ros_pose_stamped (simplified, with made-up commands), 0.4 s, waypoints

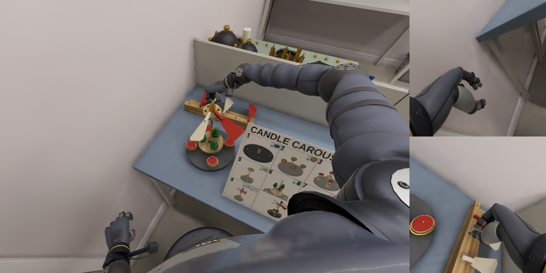R 648 -269 839, 1 8 -100, 74 67 6, 0, tips 15 38 124, 16 56 126, 7 44 69, -10 40 61, -21 39 55. L 310 200 687, 26 2 -97, -96 -8 -26, 30, tips 15 -24 124, 23 -69 125, 7 -69 125, -10 -40 66, -21 -39 60. Base. Head -21 55. Camera 117 -26 1420, 53 -21 -82, -36 -93 0
right_pose: {position: {x: 0.6479, y: -0.2694, z: 0.8391}, orientation: {x: -0.404, y: -0.914, z: -0.037, w: 0.012}}
right_gripper: {position: 0.0000}
right_thumb: {thumb_x: 0.0149, thumb_y: 0.0377, thumb_z: 0.1244}
right_index: {index_x: 0.0160, index_y: 0.0560, index_z: 0.1256}
right_middle: {middle_x: 0.0066, middle_y: 0.0435, middle_z: 0.0694}
right_ring: {ring_x: -0.0096, ring_y: 0.0401, ring_z: 0.0612}
right_little: {little_x: -0.0205, little_y: 0.0393, little_z: 0.0555}
left_pose: {position: {x: 0.3097, y: 0.2003, z: 0.6867}, orientation: {x: -0.731, y: 0.670, z: -0.089, w: 0.094}}
left_gripper: {position: 0.0301}
left_thumb: {thumb_x: 0.0147, thumb_y: -0.0239, thumb_z: 0.1242}
left_index: {index_x: 0.0233, index_y: -0.0689, index_z: 0.1254}
left_middle: {middle_x: 0.0065, middle_y: -0.0691, middle_z: 0.1253}
left_ring: {ring_x: -0.0101, ring_y: -0.0399, ring_z: 0.0660}
left_little: {little_x: -0.0213, little_y: -0.0388, little_z: 0.0596}
base: {forward: 0.0000, left: 0.0000, turn_left: 0.000}
head: {pan: -0.372, tilt: 0.966}

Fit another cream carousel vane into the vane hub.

right_pose: {position: {x: 0.5885, y: -0.2357, z: 0.9436}, orientation: {x: -0.188, y: -0.982, z: -0.033, w: 0.020}}
right_gripper: {position: 0.0005}
right_thumb: {thumb_x: 0.0159, thumb_y: 0.0471, thumb_z: 0.1217}
right_index: {index_x: 0.0173, index_y: 0.0474, index_z: 0.1226}
right_middle: {middle_x: 0.0067, middle_y: 0.0437, middle_z: 0.0631}
right_ring: {ring_x: -0.0104, ring_y: 0.0411, ring_z: 0.0563}
right_little: {little_x: -0.0211, little_y: 0.0406, little_z: 0.0511}
left_pose: {position: {x: 0.3096, y: 0.2002, z: 0.6867}, orientation: {x: -0.731, y: 0.670, z: -0.089, w: 0.094}}
left_thumb: {thumb_x: 0.0147, thumb_y: -0.0241, thumb_z: 0.1239}
left_index: {index_x: 0.0232, index_y: -0.0690, index_z: 0.1254}
left_ring: {ring_x: -0.0102, ring_y: -0.0399, ring_z: 0.0660}
left_little: {little_x: -0.0210, little_y: -0.0389, little_z: 0.0597}
head: {pan: -0.369, tilt: 0.966}
